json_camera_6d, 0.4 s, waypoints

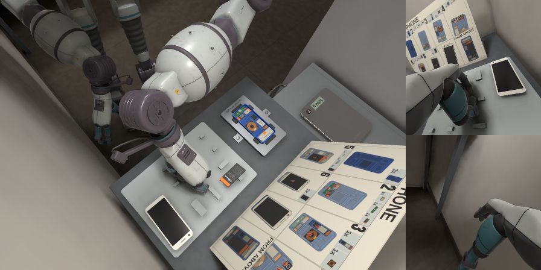R -370 -38 976, -4 38 92, -21 90 -38, 119, tips 21 -14 152, 30 130 154, 6 130 155. L -42 122 637, -9 44 89, -86 -49 15, 0, tips 24 -46 133, 27 -71 135, 9 -54 80. Base. Camera 1482, 5 -38 -93
{"right": {"position": [-0.370, -0.038, 0.976], "rotation": [0.976, 0.215, -0.042, -0.215, 0.900, -0.378], "gripper": 0.119, "thumb": [0.021, -0.014, 0.152], "index": [0.030, 0.130, 0.154], "middle": [0.006, 0.130, 0.155]}, "left": {"position": [-0.042, 0.122, 0.637], "rotation": [-0.502, 0.756, -0.421, -0.860, -0.486, 0.155], "gripper": 0.000, "thumb": [0.024, -0.046, 0.133], "index": [0.027, -0.071, 0.135], "middle": [0.009, -0.054, 0.080]}, "base": [0.000, 0.000, 0.000]}

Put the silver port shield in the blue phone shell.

{"right": {"position": [-0.370, -0.038, 0.976], "rotation": [0.976, 0.216, -0.040, -0.215, 0.902, -0.375], "gripper": 0.119, "thumb": [0.021, -0.014, 0.152], "index": [0.030, 0.130, 0.154], "middle": [0.006, 0.130, 0.155]}, "left": {"position": [-0.042, 0.118, 0.631], "rotation": [-0.503, 0.756, -0.418, -0.860, -0.487, 0.152], "gripper": 0.000, "thumb": [0.025, -0.051, 0.130], "index": [0.028, -0.066, 0.133], "middle": [0.009, -0.055, 0.079]}, "base": [0.000, 0.000, 0.000]}
